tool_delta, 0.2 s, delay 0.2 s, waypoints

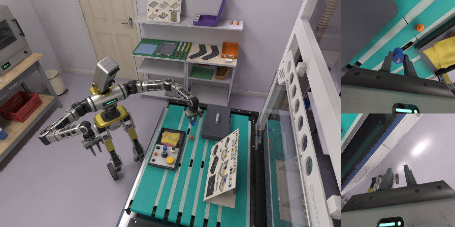R -529 1188 823, 14 97 -22, -74 -4 -68, 31. L 125 1263 1144, 1 100 0, -92 1 -39, 29. Base. Camera 1370, -3 71 70, 100 4 0

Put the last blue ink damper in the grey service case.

R499500500500500499500 L519584480500500500496 B500500500
